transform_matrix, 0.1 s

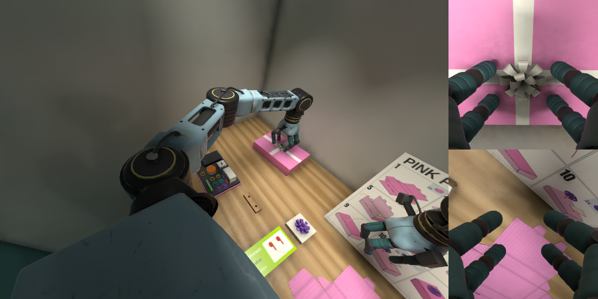R 478 -55 116, 0 0 -100, 65 -76 0, 36, tips 19 -26 131, 19 26 131, -19 26 131, -19 -26 131. L 585 370 74, 0 0 -100, -10 100 0, 48, tips 19 32 131, 19 -32 131, -19 -32 131, -19 32 131. Base. Head 60 46. Camera 95 71 562, 35 60 -72, 86 -51 0
right matrix: 0.764 0.645 0.002 0.478 0.645 -0.764 -0.001 -0.055 0.001 0.001 -1.000 0.116; gripper: 0.036; thumb: 0.019 -0.026 0.131; index: 0.019 0.026 0.131; middle: -0.019 0.026 0.131; ring: -0.019 -0.026 0.131
left matrix: -0.995 -0.095 -0.002 0.585 -0.095 0.995 0.000 0.370 0.002 0.000 -1.000 0.074; gripper: 0.048; thumb: 0.019 0.032 0.131; index: 0.019 -0.032 0.131; middle: -0.019 -0.032 0.131; ring: -0.019 0.032 0.131
base: 0.000 0.000 0.000
head: 1.041 0.804

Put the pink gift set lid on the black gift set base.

left matrix: -0.995 -0.096 0.001 0.585 -0.096 0.995 0.002 0.370 -0.001 0.002 -1.000 0.066
head: 1.038 0.804
